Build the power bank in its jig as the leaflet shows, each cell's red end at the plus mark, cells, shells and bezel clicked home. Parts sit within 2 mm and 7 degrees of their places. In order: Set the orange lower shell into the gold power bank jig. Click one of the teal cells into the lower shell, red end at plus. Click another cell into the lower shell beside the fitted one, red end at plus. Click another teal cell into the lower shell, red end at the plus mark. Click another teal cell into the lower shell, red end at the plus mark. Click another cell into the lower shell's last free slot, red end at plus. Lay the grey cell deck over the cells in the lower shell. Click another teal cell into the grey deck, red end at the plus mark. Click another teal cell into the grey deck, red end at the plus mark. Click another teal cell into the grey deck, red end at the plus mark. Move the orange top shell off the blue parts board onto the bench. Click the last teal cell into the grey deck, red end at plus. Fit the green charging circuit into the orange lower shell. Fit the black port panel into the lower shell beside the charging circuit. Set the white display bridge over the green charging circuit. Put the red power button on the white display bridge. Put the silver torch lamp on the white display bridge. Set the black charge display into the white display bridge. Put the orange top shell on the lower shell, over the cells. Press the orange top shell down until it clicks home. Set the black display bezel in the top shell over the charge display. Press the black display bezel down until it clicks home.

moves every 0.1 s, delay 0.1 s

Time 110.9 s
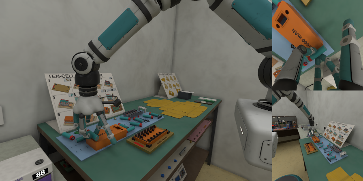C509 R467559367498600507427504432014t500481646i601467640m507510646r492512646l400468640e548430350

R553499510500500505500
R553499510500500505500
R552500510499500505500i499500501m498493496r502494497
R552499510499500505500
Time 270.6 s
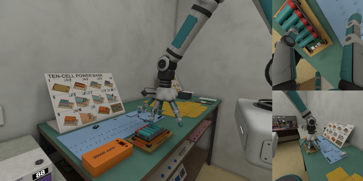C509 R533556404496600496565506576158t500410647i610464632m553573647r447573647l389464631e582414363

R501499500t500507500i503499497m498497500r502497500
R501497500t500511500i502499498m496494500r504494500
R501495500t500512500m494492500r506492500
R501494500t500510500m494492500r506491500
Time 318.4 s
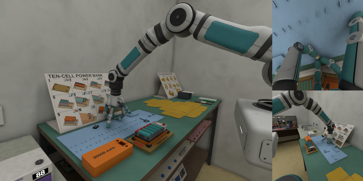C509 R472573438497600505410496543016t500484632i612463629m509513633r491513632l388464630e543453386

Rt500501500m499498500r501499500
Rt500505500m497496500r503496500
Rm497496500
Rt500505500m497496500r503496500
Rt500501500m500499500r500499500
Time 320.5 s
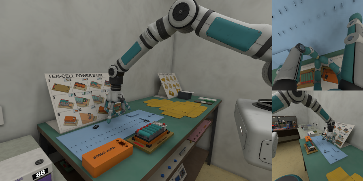C509 R474562436497600505410495543009t500487633i610464632m508510633r492510633l390465632e547446383

R532481480500499500500
R541491474500496500500
R545497471500487500500
R545499471500476500500
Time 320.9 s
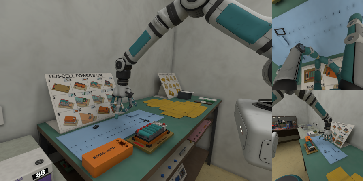C509 R490557426496600505406495534009t500488633i610464632m508511633r492511633l390465632e557432376

R544499472500466500500
R543499473500459500500
R541499474499457500500
R539500475499457499500
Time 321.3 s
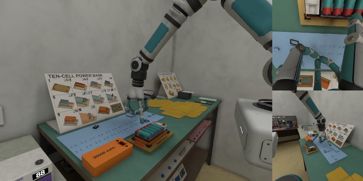C509 R506557416494600503401494487009t500488633i610464632m508511633r492511633l390465632e568422369

R535500478500461499500
R530499481500466500500
R525499484500473500500
R520500488500479500500
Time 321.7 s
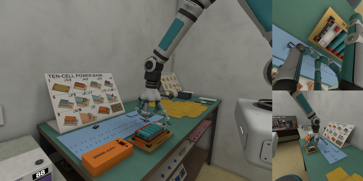C509 R521557406493600500425495434009t500488633i610464632m508511633r492511633l390465632e576417365

R514501492499485500500
R508502495499491500500
R504502498
hold
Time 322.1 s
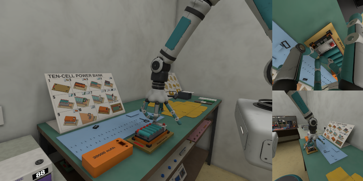C509 R524558403494600498436494424009t500488633i610464632m508511633r492511633l390465632e577416364

hold
hold
Rm499499499
hold
hold
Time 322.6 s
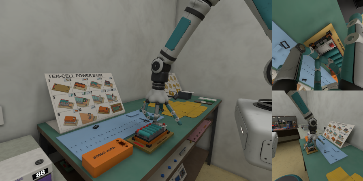C509 R524558403494600498436494424009t500488633i610464632m508511633r492511633l390465632e577416364

R502501500499499500500
R502502501497498500500
R502503501
R502503500
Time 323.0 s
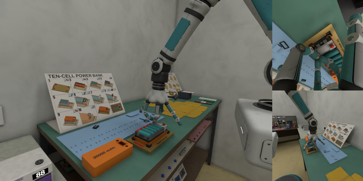C509 R525559404494600495437492423009t500488633i610464632m508511633r492511633l390465632e576417366

R501503499
R501502500
R501501500
hold
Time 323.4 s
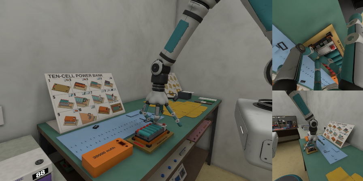C509 R525561403494600495437492423009t500488633i610464632m507511633r492511633l390465632e576417366

hold
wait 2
Rm500499500
Rt500499500m500501500r500501500
Rm501501500r499501500
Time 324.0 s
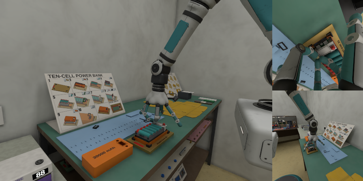C509 R525561403494600495437492423009t500488632i610464632m508510633r492511633l390465632e576417366

Rt500498500m501502500r499502500
Rt500497500i501500499m502503500r498502500l499500499
Rt500497500i502499498l498499498
Rm501501500
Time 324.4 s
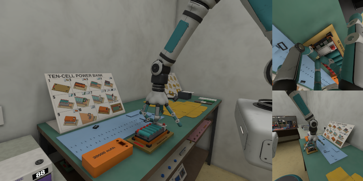C509 R525561403494600495437492423015t500485633i610464631m509513633r491513633l390464631e576417366

Ri502499498l498499498
hold
R501497500
R501492500
R501489500
